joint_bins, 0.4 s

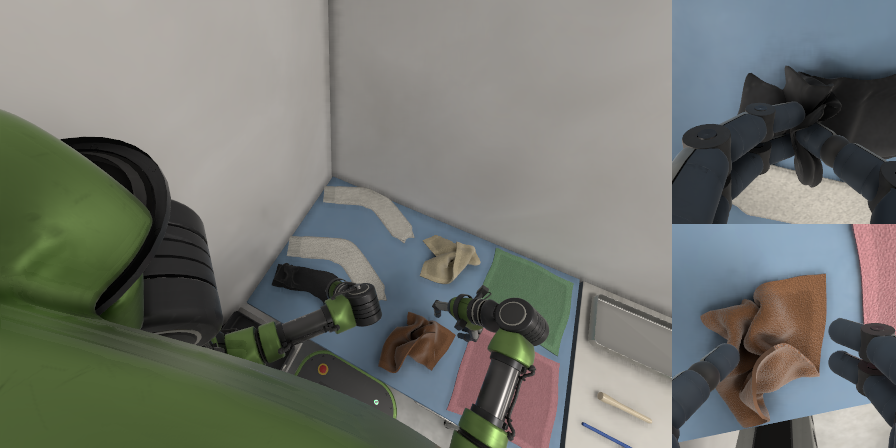R joints 2 -13 113 40 -92 103, 389 -160 933, 0 0 -100, -17 -98 0, 58, tips 0 -38 145, 12 37 146, -12 37 146. L joints -39 -20 108 -38 -101 -74, 298 130 871, 0 0 -100, 34 94 0, 0, tips 0 16 142, 12 4 144, -12 3 144. Torso joints 767. Base. Head 29 60. Camera 90 32 1757, 44 24 -86, 48 -88 0

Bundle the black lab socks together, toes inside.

128 128 128 128 128 128 118 128 128 128 128 128 128 128 128 128 165 130 127 124 138 115 0 128 128 128 128 128 128 128 128 128 128 128 128 128 128 128
